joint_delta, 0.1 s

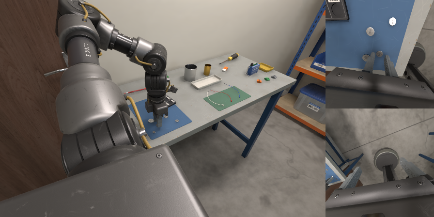R joints 151 -12 -132 92 -27 57 -155, 455 45 294, 0 0 -100, 0 -100 0, 110. L joints 11 107 -36 124 -61 2 117, 275 566 25, 1 0 -100, 0 -100 0, 27. Torso joints 681. Camera 84 78 544, 31 70 -65, 92 -40 0

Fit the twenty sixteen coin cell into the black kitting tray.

R500499500499500500500500 L495490501492499493495500
